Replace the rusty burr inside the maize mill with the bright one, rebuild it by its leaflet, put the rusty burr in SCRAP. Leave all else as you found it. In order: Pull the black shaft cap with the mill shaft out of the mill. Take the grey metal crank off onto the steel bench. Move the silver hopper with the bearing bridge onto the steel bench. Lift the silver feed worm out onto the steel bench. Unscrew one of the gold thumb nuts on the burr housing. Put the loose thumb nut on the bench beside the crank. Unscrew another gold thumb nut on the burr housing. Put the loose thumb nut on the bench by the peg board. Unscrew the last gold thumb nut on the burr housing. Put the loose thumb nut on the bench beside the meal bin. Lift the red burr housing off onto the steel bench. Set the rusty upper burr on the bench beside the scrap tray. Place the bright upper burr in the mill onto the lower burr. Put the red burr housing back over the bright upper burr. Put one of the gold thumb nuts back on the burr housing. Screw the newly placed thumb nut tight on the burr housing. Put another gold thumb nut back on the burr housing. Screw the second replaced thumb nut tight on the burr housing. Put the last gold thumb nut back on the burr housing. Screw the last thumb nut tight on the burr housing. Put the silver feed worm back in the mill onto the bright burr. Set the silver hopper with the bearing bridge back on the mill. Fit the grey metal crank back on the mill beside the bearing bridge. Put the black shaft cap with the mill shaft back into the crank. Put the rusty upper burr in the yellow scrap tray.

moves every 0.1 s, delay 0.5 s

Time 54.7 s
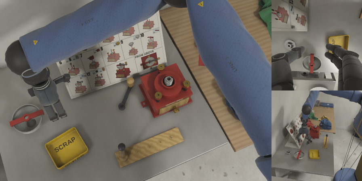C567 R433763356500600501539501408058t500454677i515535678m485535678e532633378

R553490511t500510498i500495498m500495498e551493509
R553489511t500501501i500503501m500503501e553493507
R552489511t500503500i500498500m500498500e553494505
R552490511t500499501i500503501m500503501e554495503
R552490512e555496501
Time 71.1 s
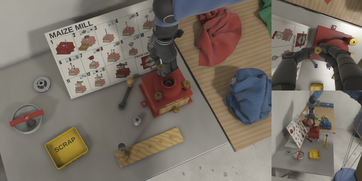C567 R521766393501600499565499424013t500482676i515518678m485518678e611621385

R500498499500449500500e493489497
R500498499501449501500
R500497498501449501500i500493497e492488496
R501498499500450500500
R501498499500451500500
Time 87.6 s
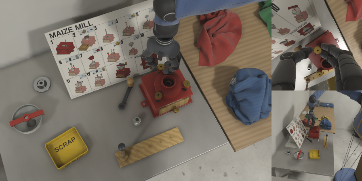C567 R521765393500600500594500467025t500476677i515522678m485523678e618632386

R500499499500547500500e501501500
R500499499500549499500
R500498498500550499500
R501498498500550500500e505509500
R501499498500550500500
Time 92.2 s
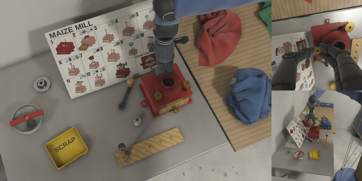C567 R521766393500600500529500404013t500482676i515517677m485518677e618634386

R500498498501450500500e496492499
R500498498501450501500
R500498498500450500500t500512496m500489497e496489498
R501498499500449500500
R501498499500450500500
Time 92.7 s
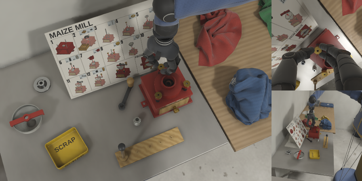C567 R521766392500600500594500466013t500482676i515517677m485518677e615629386

R501498499500450501500e497490498
R501498499500450501500
R501498499501458500500t500508497i500497499m500495498
R500498500501476500500t500501500i500499500m500499500e501503501
R500498500500500500500t500499500i500502500m500502500e509516503
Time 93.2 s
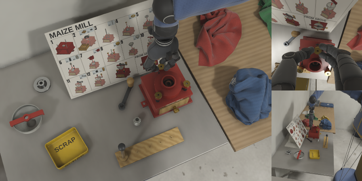C567 R521766392500600500578500562013t500481677i515516677m485517677e612622385

R500498500500526500500t500498500i500503500m500503500e512520503
R499498499500544500500t500497499i500505500m500504500
R498497499500550500500m500504500
R499497499500551499500t500498499e504511502
R499498499500551499500i500502500
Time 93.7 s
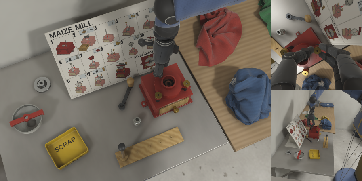C567 R521766392500600500523500597014t500480677i515516677m485517678e611619384

R499498499500550500500i500502500m500501500
R500500499500550500500i500502501e505513502
R500499500500550500500i500502501m500501500
R499498500500550500500e503509501
R500499499500551499500
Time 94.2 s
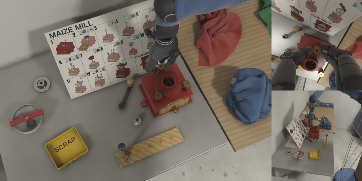C567 R521765392500600500586500551023t500475677i515521677m485522678e615627386

R500498499500551499500
R500498499500551500500e504511501
R500499499500550500500
R500499499500548500500
R501499499500546499500e502504500
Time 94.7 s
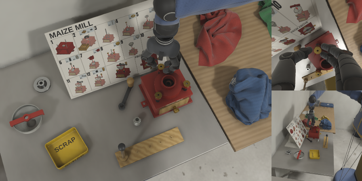C567 R521765393500600500596500471026t500475676i515523678m485523678e618632386

R501499499500547499500e500499500
R500498498500549500500
R500498498500550500500e506508500
R501499498500550500500
R500498499500551499500
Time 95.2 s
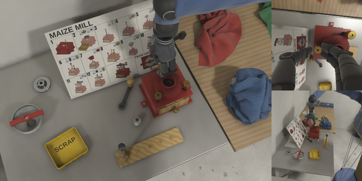C567 R521765393500600500535500406026t500475676i515523678m485523678e620637386

R500498498500550500500e502510501
R500499497500551500500
R500499497500550500500e504508500
R501501498499547500500t500504500i500496500m500497500
R500500499500531500500i500495500m500496500
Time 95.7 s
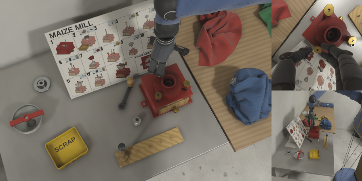C567 R522765393500600500449500414026t500475676i515523678m485523678e621639386

R500500498500515500500t500504500i500495500m500496500
R499499498t500504500i500496500m500496500
Rt500502499i500498499m500499499
Rt500507497i500495498m500496498
Rt500512495i500491496m500493497
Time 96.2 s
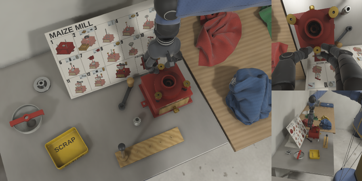C567 R522765392500600500401500487025t500475676i515523678m485523678e623643387

R499498499500497500500t500512495
R499498499500480500500t500512496i500490497m500494499e498496500
R499498499501462500500
R499498499501453500500
R499498499500452500500m500495498e497493500
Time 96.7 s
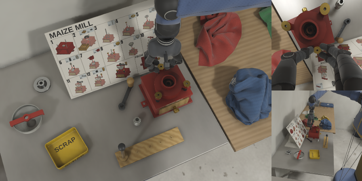C567 R522766392500600500400500501016t500479676i515518678m485517677e623644387

R499498500500451500500t500512495
R499498499500451500500
R499498499500452500500e496494500
R499498499501452500500
R499498499501451500500e496492500
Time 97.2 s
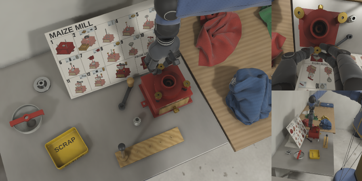C567 R522766393500600500419500441013t500481676i515517678m485515677e622641387

R499498499501451500500
R499498499500450500500e496490499
R499498499500450500500
R499498499501449500500
R500498499501449501500t500510496i500489495m500493497e498492499
